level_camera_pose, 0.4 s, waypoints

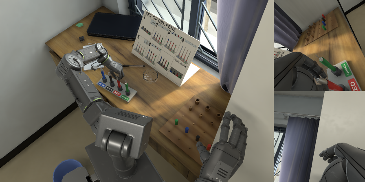R 125 525 250, 10 42 90, 58 -76 30, 81, tips 13 -10 103, 18 89 104, 3 90 105, -11 90 102, -24 88 86. L -203 1158 906, 0 100 0, -95 0 33, 10, tips 13 -27 104, 20 -49 106, 6 -49 105, -8 -34 53, -18 -33 47. Base. Camera 2165, -7 82 57, 100 8 0
R531631312510542590558424530081t500500500i500500500m500500500r500500500l500500500 L449789477500600500405500533010t500500500i500500500m500500500r500500500l500500500 B500500500

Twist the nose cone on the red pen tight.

R531631312510542590558424529081 L449789476500600500415499448021t500503500i500492500m500493500r500500502l500500501
